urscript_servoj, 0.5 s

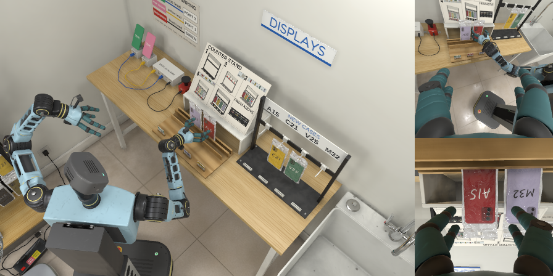R joints 17 14 -11 114 -38 -78 -45, 586 -357 154, 73 -63 -27, 65 76 0, 92, tips 19 -54 131, 19 54 131, -19 54 131, -19 -54 131. L joints 95 41 -39 109 -69 90 -65, 383 54 426, 22 -71 -67, -85 -48 23, 112, tips 19 66 131, 19 -66 131, -19 -66 131, -19 66 131. Torso joints 662. Base. Camera -443 -476 1587, 56 4 -83, 9 -100 1
servoj([0.3021, 0.2454, -0.1979, 1.9894, -0.6678, -1.3533, -0.7778]) # right
rq_move(44) # right
set_thumb([0.019, -0.054, 0.131]) # right
set_index([0.019, 0.054, 0.131]) # right
set_middle([-0.019, 0.054, 0.131]) # right
set_ring([-0.019, -0.054, 0.131]) # right
servoj([1.6610, 0.7080, -0.6874, 1.9096, -1.1998, 1.5781, -1.1293]) # left
rq_move(0) # left
set_thumb([0.019, 0.066, 0.131]) # left
set_index([0.019, -0.066, 0.131]) # left
set_middle([-0.019, -0.066, 0.131]) # left
set_ring([-0.019, 0.066, 0.131]) # left
set_torso([0.662])
set_base([0.000, 0.000, 0.0000])

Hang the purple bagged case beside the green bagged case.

servoj([0.5360, 0.0975, -0.3349, 1.6209, -0.8030, -1.3081, -0.6427]) # right
set_thumb([0.019, -0.055, 0.131]) # right
set_ring([-0.019, -0.053, 0.131]) # right
servoj([1.6612, 0.7080, -0.6864, 1.9112, -1.1987, 1.5773, -1.1278]) # left
